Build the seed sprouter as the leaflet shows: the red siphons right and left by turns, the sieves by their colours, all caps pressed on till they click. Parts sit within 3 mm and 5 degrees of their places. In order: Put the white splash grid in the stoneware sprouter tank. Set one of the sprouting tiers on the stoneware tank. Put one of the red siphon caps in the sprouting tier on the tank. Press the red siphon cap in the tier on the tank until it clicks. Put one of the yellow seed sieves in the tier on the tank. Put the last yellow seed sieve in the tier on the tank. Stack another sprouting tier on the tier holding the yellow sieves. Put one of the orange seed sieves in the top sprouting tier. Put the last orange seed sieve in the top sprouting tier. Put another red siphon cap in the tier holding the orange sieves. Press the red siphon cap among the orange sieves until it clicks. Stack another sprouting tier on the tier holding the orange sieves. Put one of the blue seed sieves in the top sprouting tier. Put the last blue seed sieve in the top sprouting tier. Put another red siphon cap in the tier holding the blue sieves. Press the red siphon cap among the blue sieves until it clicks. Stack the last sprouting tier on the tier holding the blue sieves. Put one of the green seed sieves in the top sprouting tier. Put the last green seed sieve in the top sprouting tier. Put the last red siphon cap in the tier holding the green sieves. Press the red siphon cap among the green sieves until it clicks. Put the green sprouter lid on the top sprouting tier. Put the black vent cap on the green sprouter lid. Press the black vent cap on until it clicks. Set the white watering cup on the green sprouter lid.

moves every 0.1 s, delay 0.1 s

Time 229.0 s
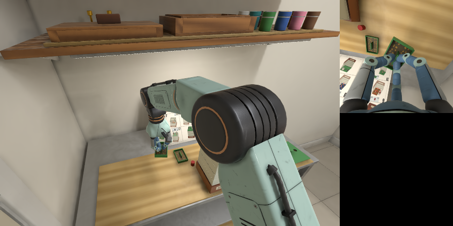C534 R490625368506600499400506502001t500489646i507504645m494505645e527534295 E484534

R541467491499521499500
R541469491499521499500
R543471490499522499500
R546475490499524499500i493493494m507492494
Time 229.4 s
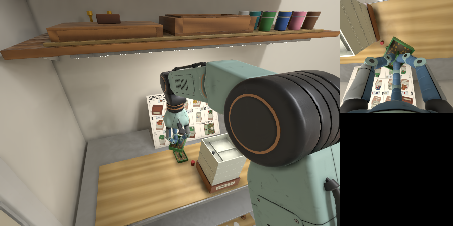C534 R510610364506600496407507536001t500489646i507504645m494505645e535526287 E484534

R547481490499524499500
R550487489500525499500
R550493488500525499500
R551499488500526499500
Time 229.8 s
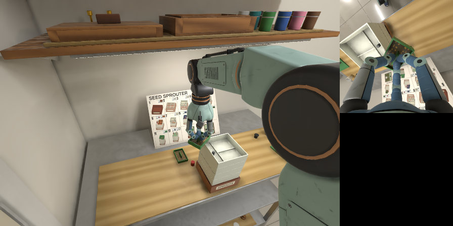C534 R531601359505600494427508568001t500489646i507504644m494504644e543521279 E484534

R551504489499526499500
R547506490499524499500
R541506491500520499500
R528504494500514499500
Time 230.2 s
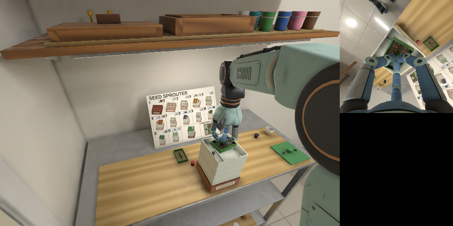C534 R553602354502600492457509590001t500489646i507504644m494504644e548518275 E484534

R518503496500509499500i493492495m506491495
R507502498500504499500
hold
hold
